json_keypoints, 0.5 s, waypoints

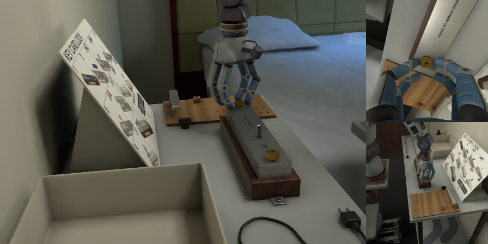R 667 -173 879, 1 0 -100, 89 46 1, 31, tips 18 -24 147, 18 24 146, -18 23 146, -18 -23 146. Camera 855 799 1205, -6 -93 -36, -99 9 -5
{"arm": {"points": [666.6, -173.4, 999.3, 644.6, -185.0, 879.1, 690.2, -161.6, 879.4], "thumb": [18.1, -23.6, 146.9], "index": [18.4, 23.7, 146.4], "middle": [-18.4, 23.4, 146.4], "ring": [-18.4, -23.4, 146.3]}}

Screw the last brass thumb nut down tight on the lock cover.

{"arm": {"points": [676.8, -155.9, 999.3, 679.2, -181.7, 879.3, 674.7, -130.3, 879.2], "thumb": [18.1, -24.2, 146.9], "index": [18.4, 24.4, 146.4], "middle": [-18.4, 23.6, 146.1], "ring": [-18.4, -23.5, 146.2]}}
